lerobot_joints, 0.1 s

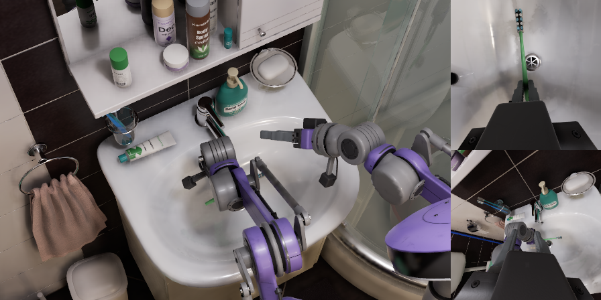R joints -12 -19 93 19 34 18, 444 -31 1081, 68 35 -64, -9 -83 -55, 36. L joints -11 37 125 2 81 -80, 504 53 744, 0 -7 -100, -100 0 0, 9. Torso joints 265. Camera -178 457 2480, 40 -24 -88, -48 -88 2
{"right_j1.pos": -11.7, "right_j2.pos": -19.1, "right_j3.pos": 93.0, "right_j4.pos": 19.5, "right_j5.pos": 34.3, "right_j6.pos": 17.8, "right_grip.pos": 45, "left_j1.pos": -10.9, "left_j2.pos": 37.1, "left_j3.pos": 125.0, "left_j4.pos": 2.3, "left_j5.pos": 80.7, "left_j6.pos": -79.7, "left_grip.pos": 11, "t1.pos": 265.1}

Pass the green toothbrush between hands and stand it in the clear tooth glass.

{"right_j1.pos": -13.2, "right_j2.pos": -19.0, "right_j3.pos": 94.2, "right_j4.pos": 17.8, "right_j5.pos": 33.4, "right_j6.pos": 20.0, "right_grip.pos": 45, "left_j1.pos": -6.9, "left_j2.pos": 31.0, "left_j3.pos": 121.0, "left_j4.pos": 10.3, "left_j5.pos": 79.9, "left_j6.pos": -84.9, "left_grip.pos": 0, "t1.pos": 265.1}
